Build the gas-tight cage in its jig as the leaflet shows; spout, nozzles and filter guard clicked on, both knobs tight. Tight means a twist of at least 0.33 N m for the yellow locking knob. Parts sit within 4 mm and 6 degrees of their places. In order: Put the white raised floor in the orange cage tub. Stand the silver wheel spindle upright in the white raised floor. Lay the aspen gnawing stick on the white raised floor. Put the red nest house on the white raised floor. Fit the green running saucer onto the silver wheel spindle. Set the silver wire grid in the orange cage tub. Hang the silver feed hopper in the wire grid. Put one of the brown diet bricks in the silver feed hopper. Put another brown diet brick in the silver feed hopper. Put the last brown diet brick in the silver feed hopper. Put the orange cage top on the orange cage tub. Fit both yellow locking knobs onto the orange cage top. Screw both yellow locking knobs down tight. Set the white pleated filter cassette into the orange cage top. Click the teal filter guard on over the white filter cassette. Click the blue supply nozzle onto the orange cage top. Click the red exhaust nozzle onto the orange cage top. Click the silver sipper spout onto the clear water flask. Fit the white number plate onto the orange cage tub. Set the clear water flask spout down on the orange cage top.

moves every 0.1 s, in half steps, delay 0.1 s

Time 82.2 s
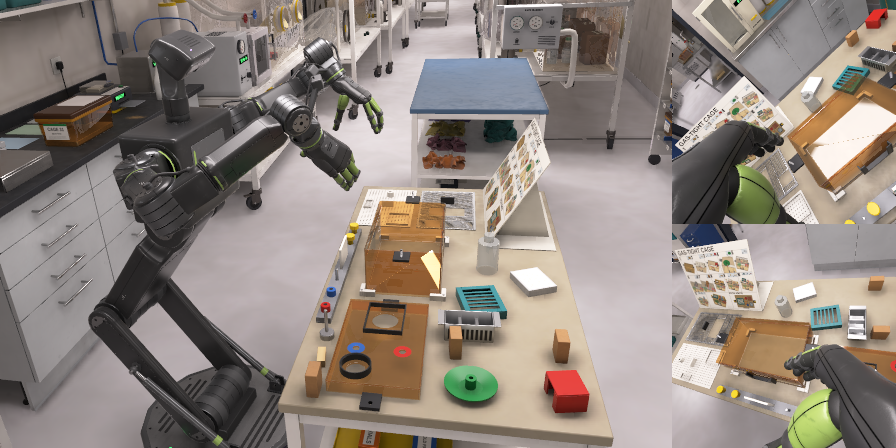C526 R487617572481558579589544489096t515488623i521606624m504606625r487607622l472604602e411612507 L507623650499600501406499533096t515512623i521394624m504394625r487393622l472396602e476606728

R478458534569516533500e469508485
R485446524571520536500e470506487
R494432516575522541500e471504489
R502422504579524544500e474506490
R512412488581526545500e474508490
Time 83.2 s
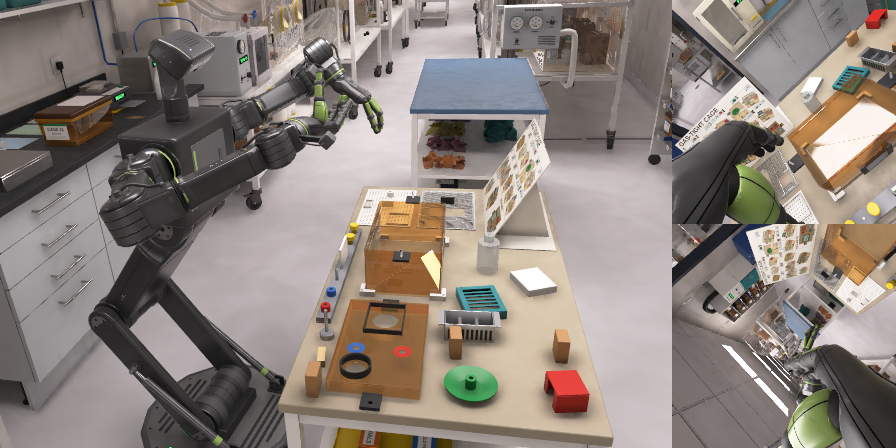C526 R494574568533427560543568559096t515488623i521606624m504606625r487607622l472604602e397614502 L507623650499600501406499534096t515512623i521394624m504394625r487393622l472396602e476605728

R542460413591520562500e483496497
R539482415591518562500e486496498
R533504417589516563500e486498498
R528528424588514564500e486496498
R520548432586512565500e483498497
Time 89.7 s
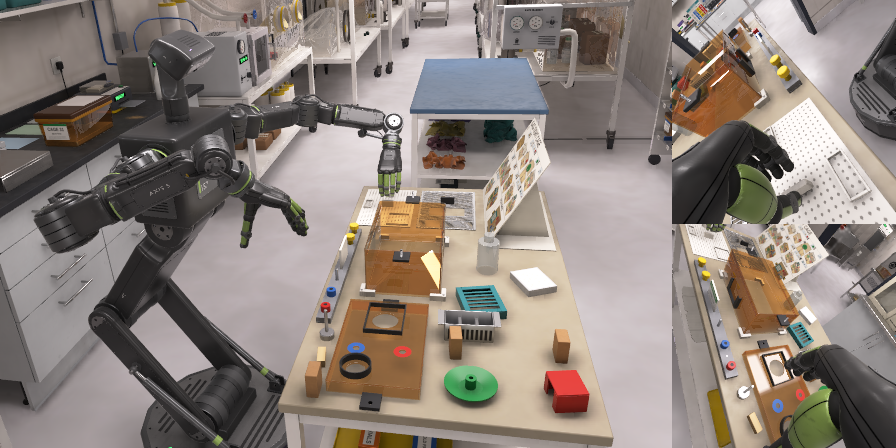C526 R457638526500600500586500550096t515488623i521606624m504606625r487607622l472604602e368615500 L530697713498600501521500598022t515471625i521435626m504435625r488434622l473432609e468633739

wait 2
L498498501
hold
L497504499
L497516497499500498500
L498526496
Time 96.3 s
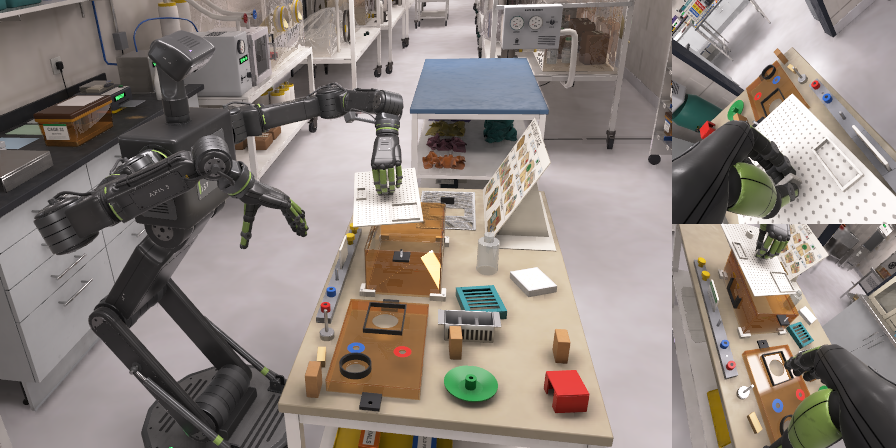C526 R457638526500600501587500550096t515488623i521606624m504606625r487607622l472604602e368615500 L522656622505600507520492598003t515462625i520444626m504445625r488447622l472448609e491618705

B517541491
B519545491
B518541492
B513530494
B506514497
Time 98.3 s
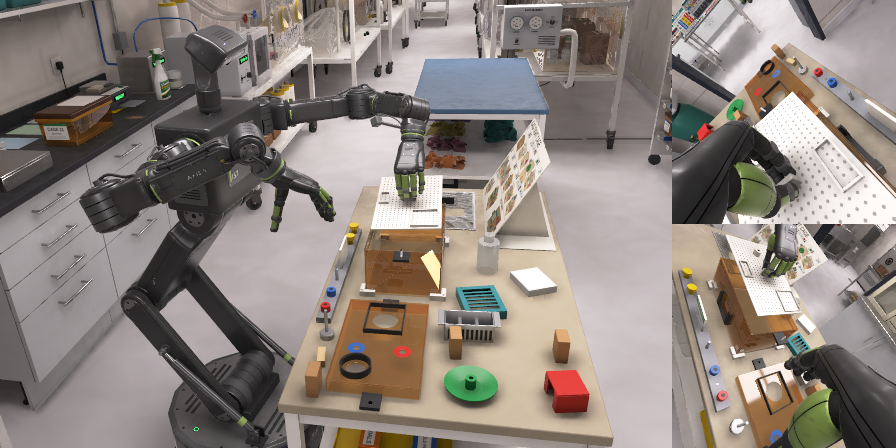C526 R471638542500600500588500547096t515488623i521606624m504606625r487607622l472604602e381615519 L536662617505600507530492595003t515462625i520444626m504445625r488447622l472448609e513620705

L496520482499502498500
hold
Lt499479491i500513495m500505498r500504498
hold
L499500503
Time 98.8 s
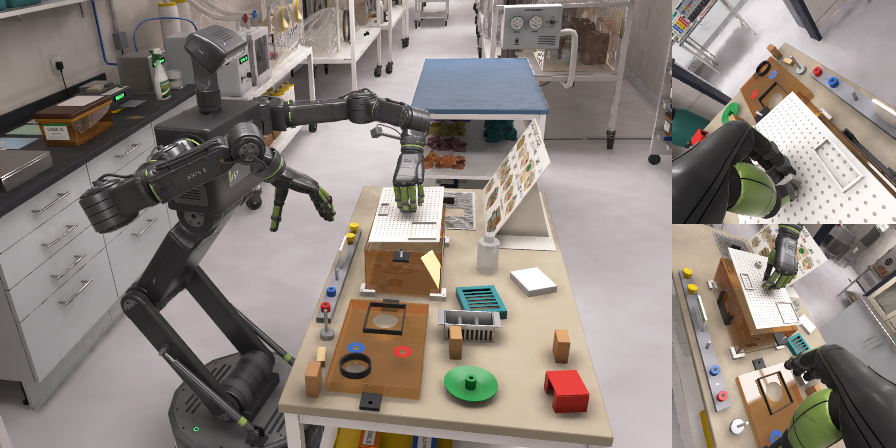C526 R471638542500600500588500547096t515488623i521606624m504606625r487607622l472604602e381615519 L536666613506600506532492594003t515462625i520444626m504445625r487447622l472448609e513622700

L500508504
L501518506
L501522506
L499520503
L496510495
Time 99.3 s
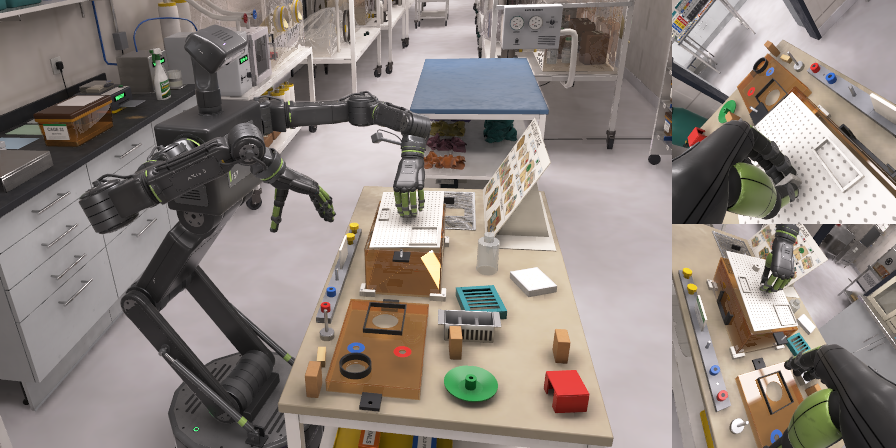C526 R471638542500600500588500547096t515488623i521606624m504606625r487607622l472604602e381615519 L536670614506600507532492594003t515462625i520444626m504445625r487447622l472448609e513624700

L492502488
L494502492497500499500
L498506501496500500500
L499514507493500499500
L498520510490500498500
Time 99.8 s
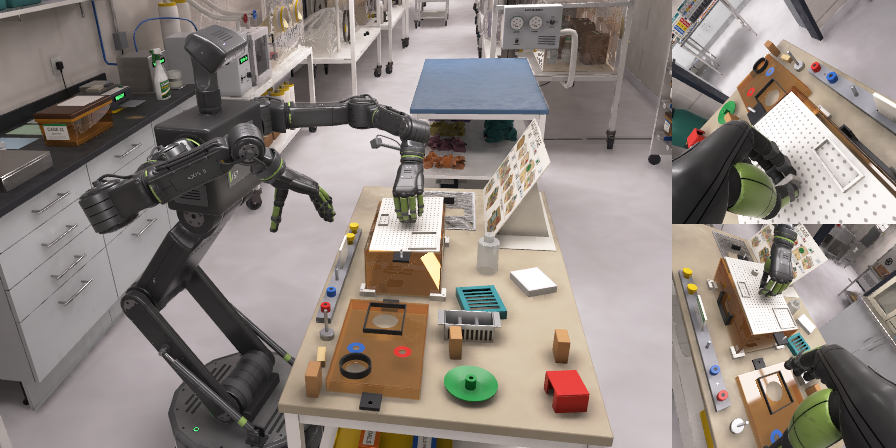C526 R471638542500600500588500547096t515488623i521606624m504606625r487607622l472604602e381615519 L535673612506600504532494594003t515462625i520444626m504445625r487448622l472448609e513626699

L496526511490500498500
L497524508490500498500
L494516507494500501500
L494506505
L495504504500500504500
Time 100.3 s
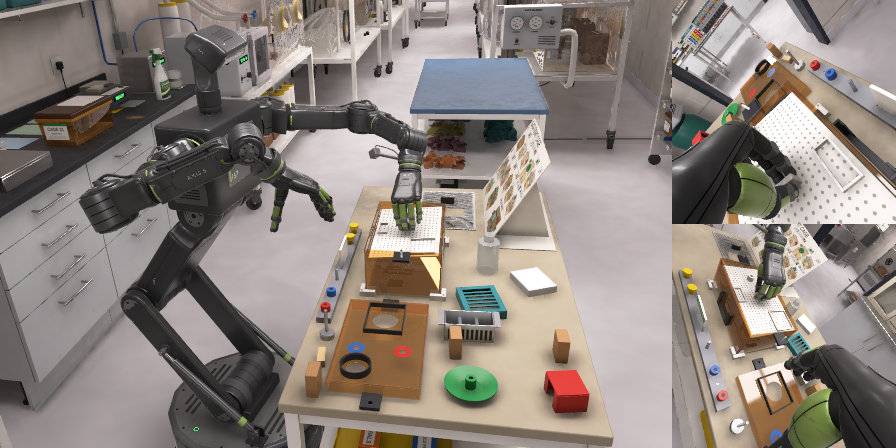C526 R471638542500600500588500547096t515488623i521606624m504606625r487607622l472604602e381615519 L535679613507600497532500595003t515462625i520444626m504445625r487448622l472448609e513631705

L500504504501500508500
hold
hold
hold
L501510502502500504500
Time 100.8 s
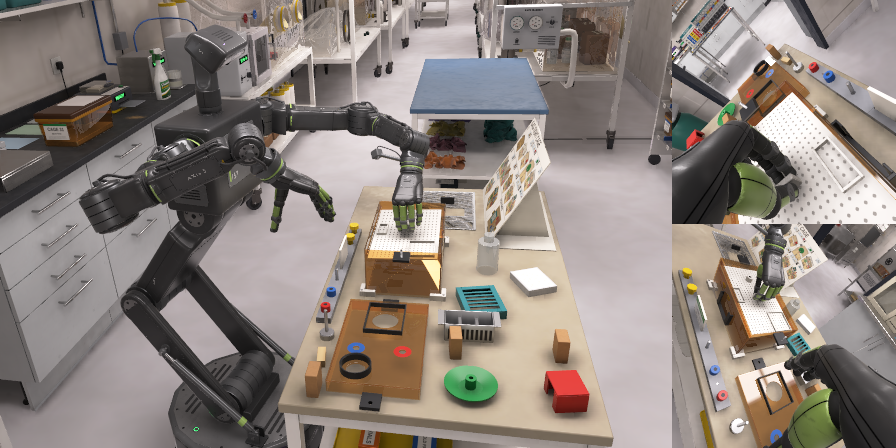C526 R471638542500600500588500547096t515488623i521606624m504606625r487607622l472604602e381615519 L535680613503600498532501595003t515462625i520444626m504445625r487448622l472448609e513633704

L503526501501502506500e500512485
L502540499501502506500e499520483
L504546498500500504500e498524486
L501554502e497530488
L499556503e496530491
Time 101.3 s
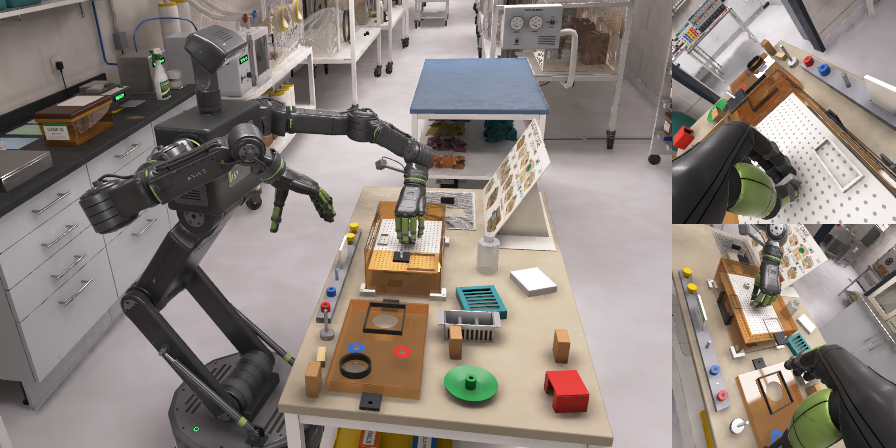C526 R471639542500600500588500547096t515488623i521606624m504606625r487607622l472604602e381615519 L535690613498600499533502594003t515462625i520444626m504445625r487448622l472448609e513636701

L499556503e497528488
L499554503500500500500
L496540502
L497526503
L499510503t498479491
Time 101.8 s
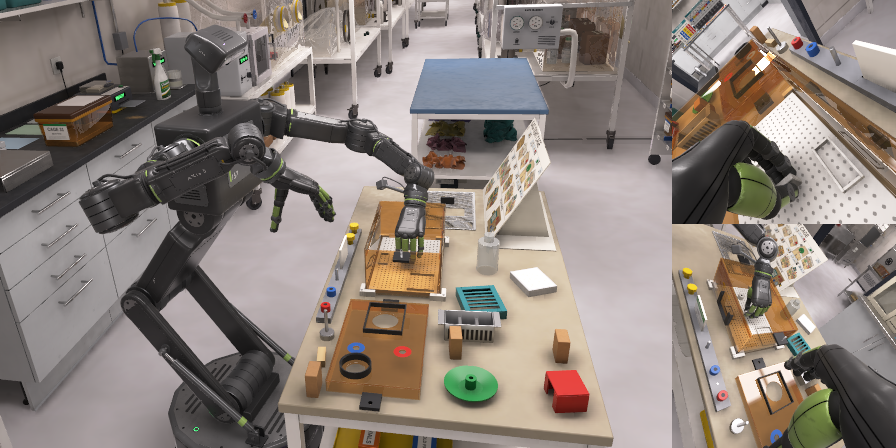C526 R471638542500600500588500547096t515488623i521606624m504606625r487607622l472604602e381615519 L535704613498600499533502594003t515462625i520444626m504445625r487448622l472448609e511644699

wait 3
L499500503t499490497i500506498m500502499r500502499
Lt500500501i500500501m500501500r500500501
Lt500502500i500498500m500498500r500498500l500498500
Lt500504500i500496500m500495500r500495500l500495500
Lt500508499i500489500m500490500r499488499l500485500
Li500491499m500492500r500491499l500487500
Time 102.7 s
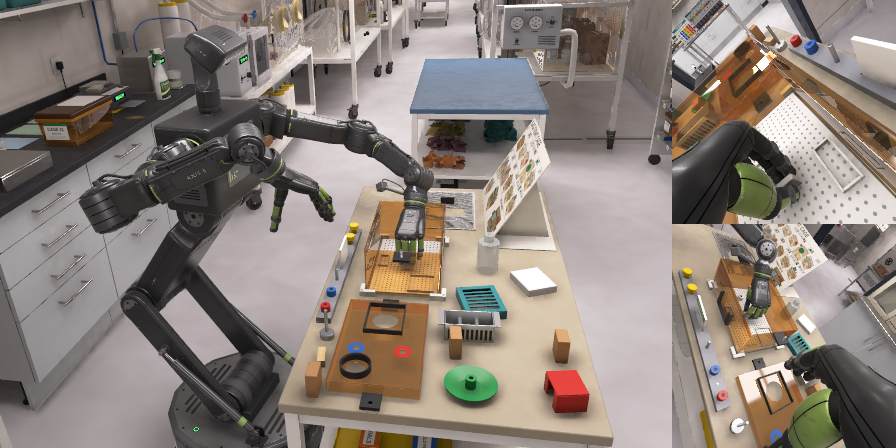C526 R471638542500600500588500547096t515488623i521606624m504606625r487607622l472604602e381615519 L535705613498600499533502594007t515465625i521442626m504443625r487446622l472447609e511645699

Lt500504499i500495499r501493500l500491500
Lt500501500i500500499l500497500
Li500502500l500499500
hold
L499490503
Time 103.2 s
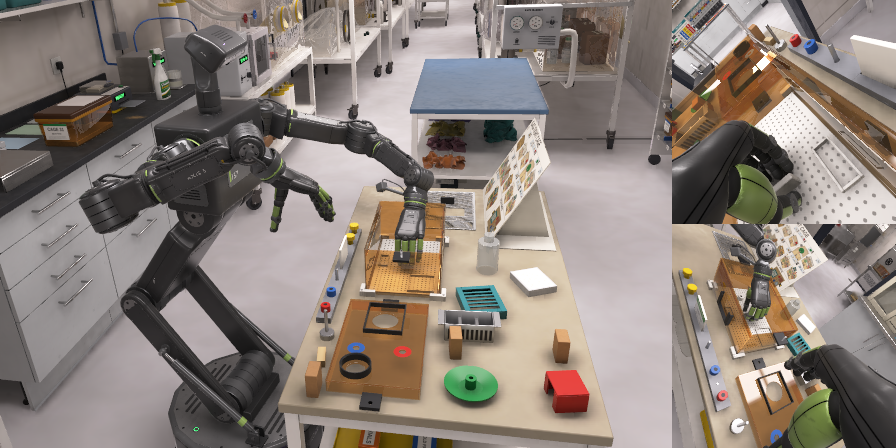C526 R471638542500600500588500547096t515488623i521606624m504606625r487607622l472604602e381615519 L535705613498600499533502594021t515471624i521435625m504436625r488436622l472434609e511645699

L499474503
L498448501
L496420500
L483400497i500499500m500499500r500498500l500499500e509446509
L466388489498498501500e509438509
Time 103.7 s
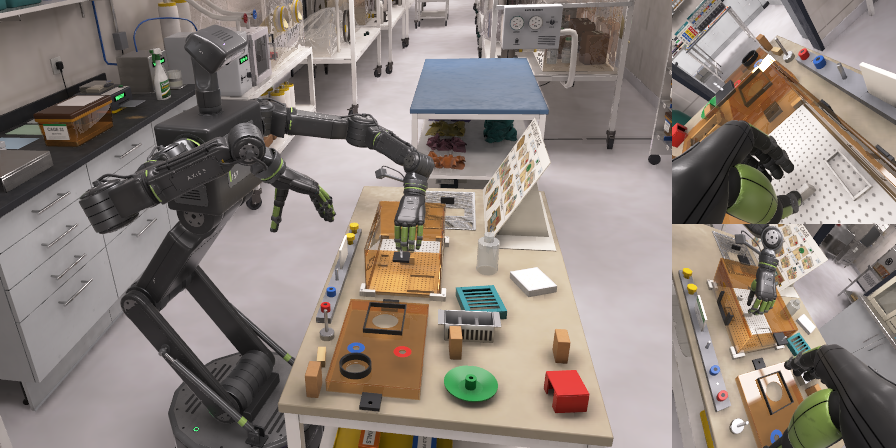C526 R471638542500600500588500547096t515488623i521606624m504606625r487607622l472604602e381615519 L535692613498600499533502594021t515471625i521436625m504436625r488436622l472433609e512640701

L445394479499494503500r500499500
L421412470499494503500
L404438462498492501500
L393464456496492502500
L388494456495492504500e501482478
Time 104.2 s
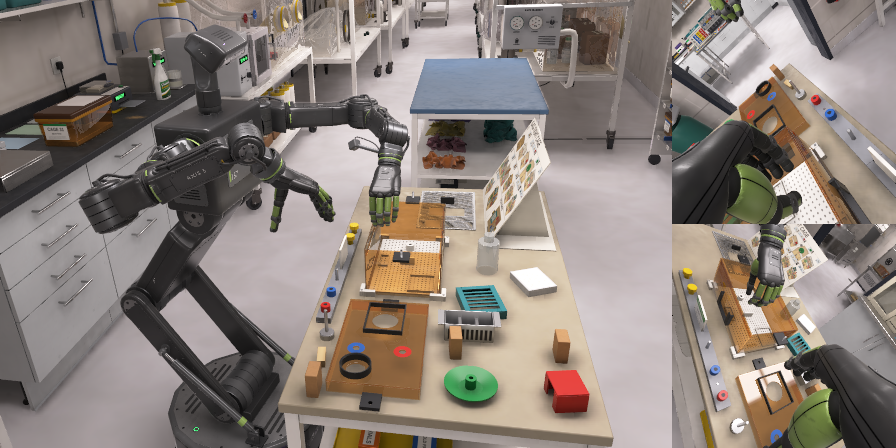C526 R471638542500600500588500547096t515488623i521606624m504606625r487607622l472604602e381615519 L512670603498600497527504596022t515471625i521435625m504435625r488434622l472433609e513626701

L391524457497490503500e501492467
L407554463497492503500e502508464
L429584473497494503500
L456584485
L481568497
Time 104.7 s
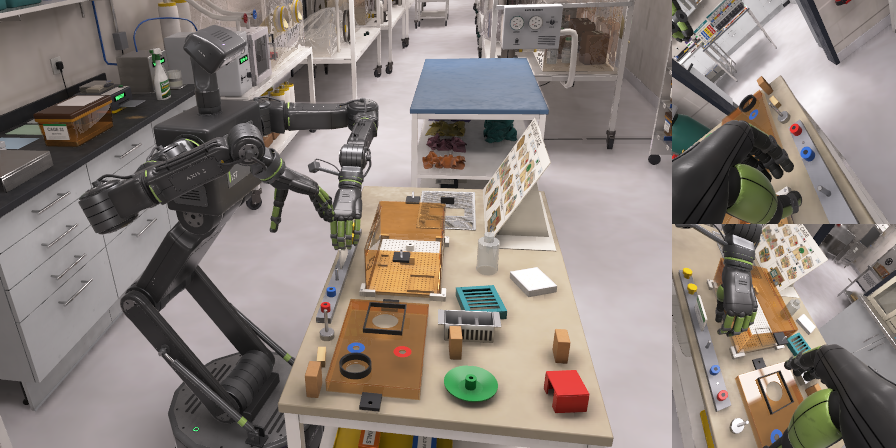C526 R471638542500600500588500547096t515488623i521606624m504606625r487607622l472604602e381615519 L491683594496600495521506598022t515471625i521435625m504435625r488434622l472433609e513627694

L496540502
L502516504
L499502503
hold
hold
L499518503
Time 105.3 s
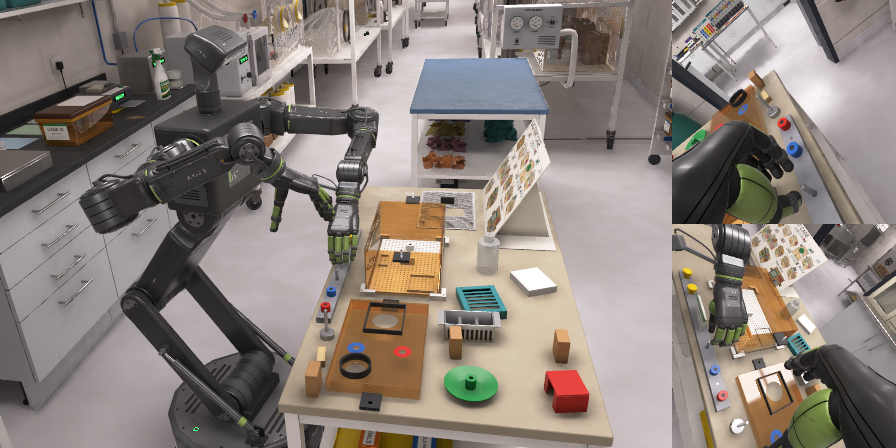C526 R471638542500600500588500547096t515488623i521606624m504606625r487607622l472604602e381615519 L490691594495600495520506598022t515471625i521435625m504435625r488434622l472433609e513633692

L499538503
L497540503
L499530503e498512495
L499516503499498498500
hold
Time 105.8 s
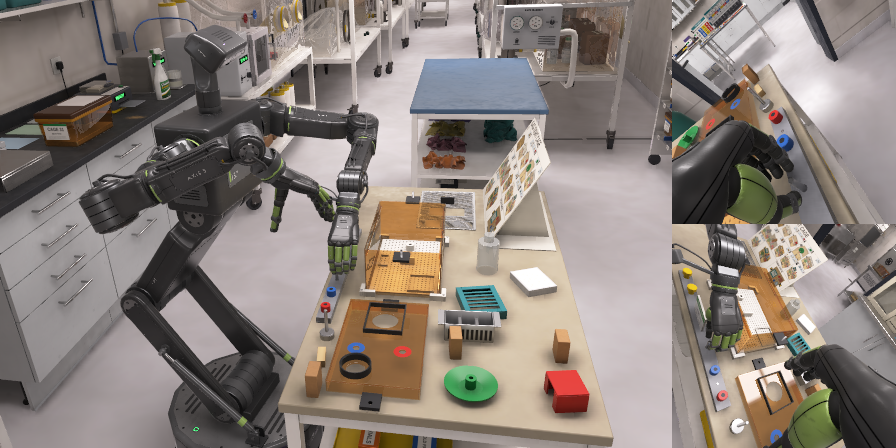C526 R471638542500600500588500547096t515488623i521606624m504606625r487607622l472604602e381615519 L490699594495600495520506598022t515471625i521435625m504435625r488434622l472433609e512637692

hold
Lt500494500i500505500m500504500r500505500l500505500
hold
Lt500494500i500506500m500504500r500505500l500505500
Lt500495500i500506500m500504500r500505500l500505500
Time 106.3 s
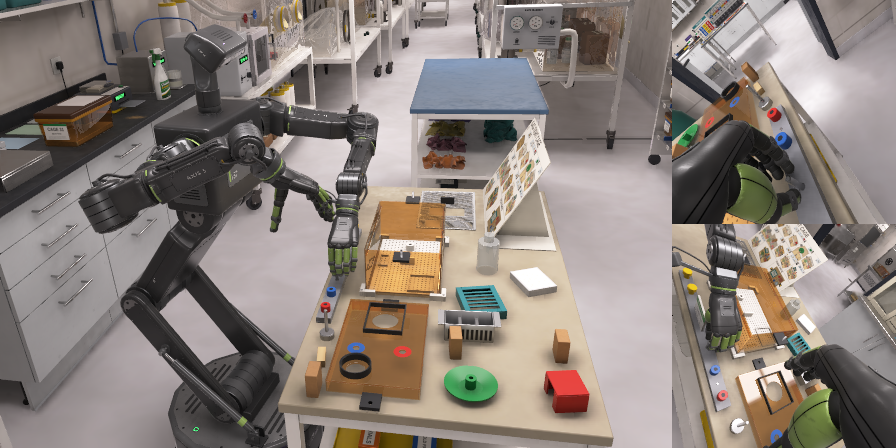C526 R471638542500600500588500547096t515488623i521606624m504606625r487607622l472604602e381615519 L490700594496600495520506598015t515467625i521438626m504437625r488438622l472436609e512637692

Lt500495500i500506500m500504500r500505500l500505500
Lt500495500i500506500m500504501r500505500l501505500
Lt500498499i500502499m500505500r500505500l501505500
Lt500500499m500505500r500505500l500505500
Lm500506499r500504500l500504500
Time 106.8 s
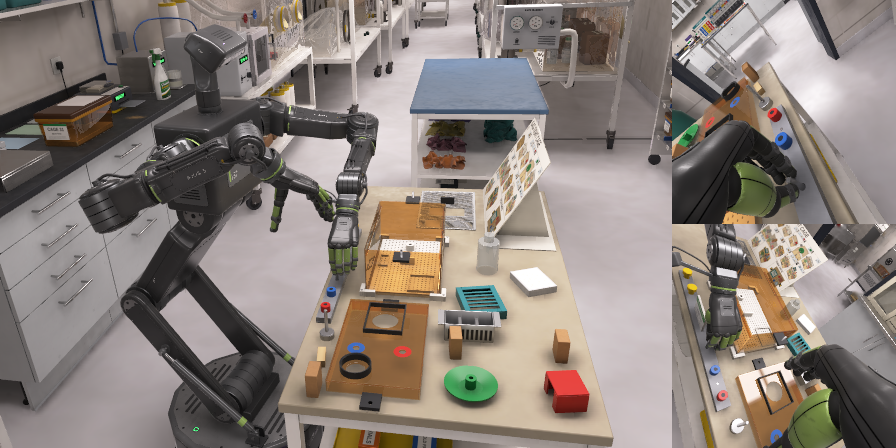C526 R471638542500600500588500547096t515488623i521606624m504606625r487607622l472604602e381615519 L490700594496600495520506598004t515463625i521444626m504443626r488445622l473443609e512637692

Lt501497499i500503499m500500499r500504500l500503500
Lt501492498i500504499m500500499
Lt502488496i500506498
Lt502487497i500507498m500501500l500501500
Lt502489497i499508498
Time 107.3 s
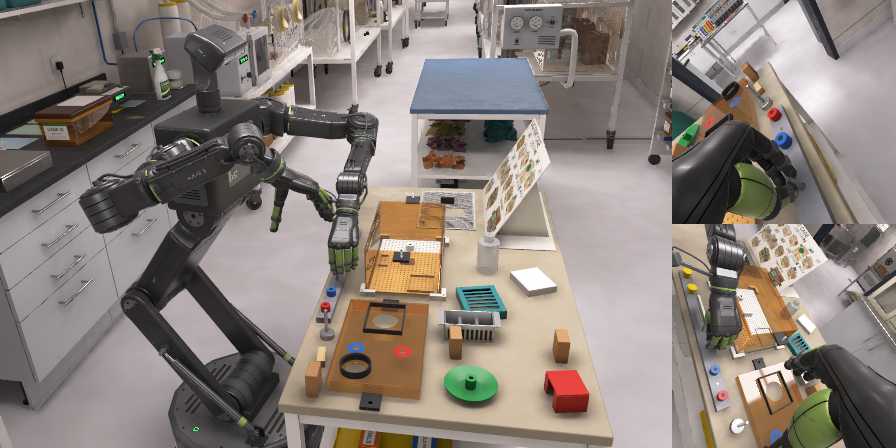C526 R471638542500600500588500547096t515488623i521606624m504606625r487607622l472604602e381615519 L490700594496600495520506598001t514461624i521444626m504446624r488450622l472448609e512637692

Lt502491497i499509497
Li499511496m500501499r500501500l500501500
hold
hold
hold
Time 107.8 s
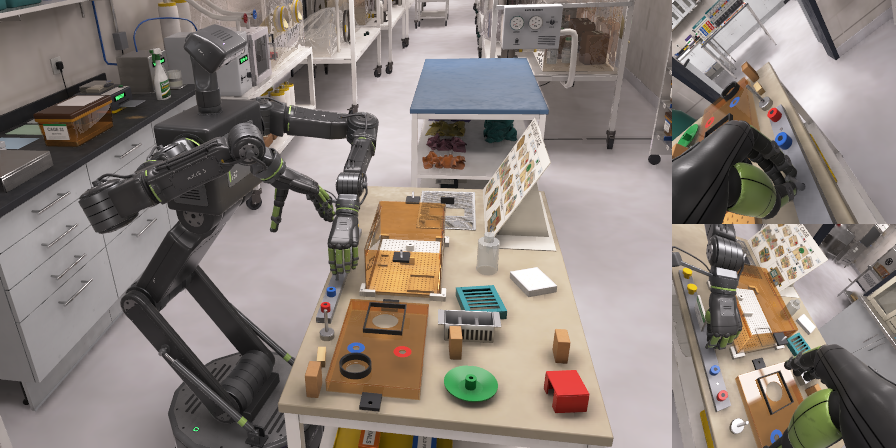C526 R471638542500600500588500547096t515488623i521606624m504606625r487607622l472604602e381615519 L490700594496600495520506598000t514460624i521444626m504448623r488451622l472449609e512637692

L499486503
L499470503t504490498
L501450502
L502432504
L509410509500496500500
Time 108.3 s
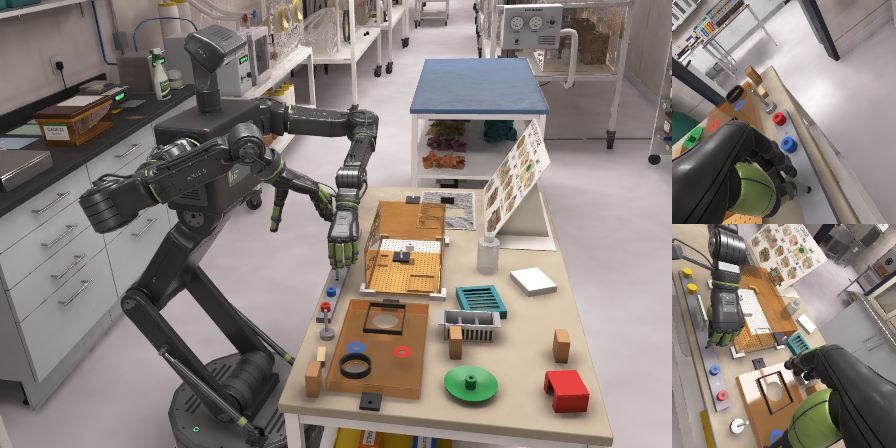C526 R471638542500600500588500547096t515488623i521606624m504606625r487607622l472604602e381615519 L490692594496600495520506598000t514460624i522444626m504448623r488451622l472449609e513632693

Re500500500 L519392518500492500500e503438521
L533390529500486500500e501434537
L547400541502480499500
L564420555503472501500t502490496i499508498m500501501r500501500l500501500
L579440564501466502500
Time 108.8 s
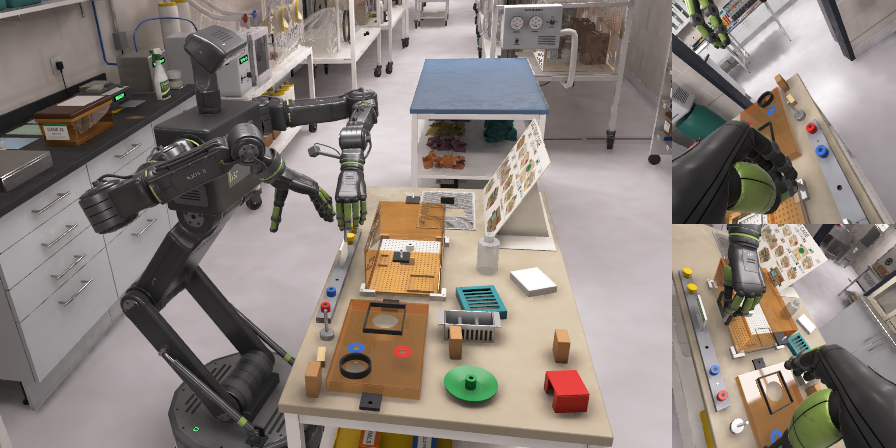C526 R471638542500600500588500547096t515488623i521606624m504606625r487607622l472604602e381615519 L499666600497600494507506600000t516457624i521448624m504447624r488451622l472449609e513617704

L587470573500462500500
L590492574500462500500t500492497m501503499e487494569
L591514576500460500500e485504566
L589530572499460498500e486514557
L583550568500464500500e487520545
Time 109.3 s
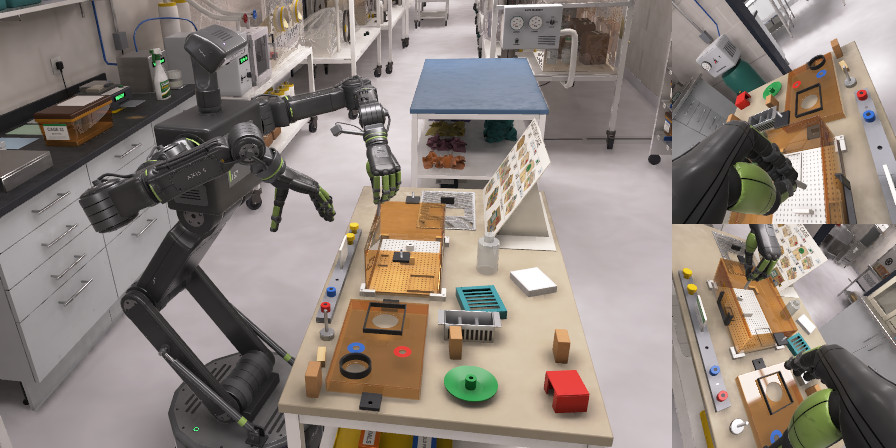C526 R471638542500600500588500547096t515488623i521606624m504606625r487607622l472604602e381615519 L521661617499600493475506597000t515456623i521447626m504447625r488452622l472450609e510616719

L579560564500466500500
L566576556500472500500
L551582545499478498500
L530570528499486498500
L513548514
